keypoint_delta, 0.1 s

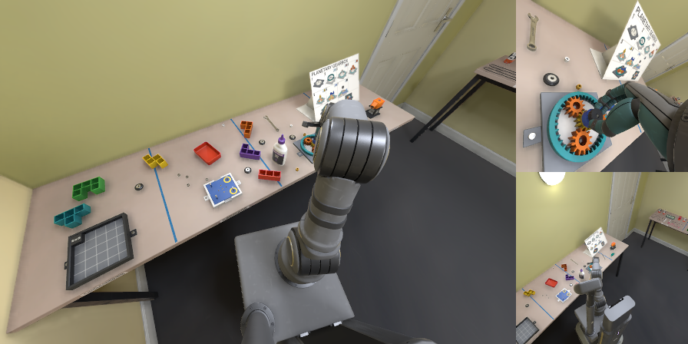R 255 519 540, -1 100 -1, 35 1 94, 19, tips 13 23 104, 20 54 105, 6 55 105. Base. Camera 586, 0 82 57, 100 0 0

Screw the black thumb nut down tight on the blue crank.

R499500499500501520503500484t503531487i497485495m498482492 B500500500
